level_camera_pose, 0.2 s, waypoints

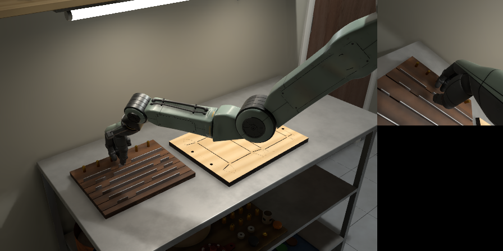R -234 742 1061, 0 100 0, -62 0 78, 16, tips 20 38 149, 30 74 150, 8 74 150, -13 48 80. Camera 798, 0 50 86, 100 1 0
R442685515500600500438500578016t500500500i500500500m500500500r500500500

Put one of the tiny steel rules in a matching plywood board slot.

R442685516500600500438500578016m501499499
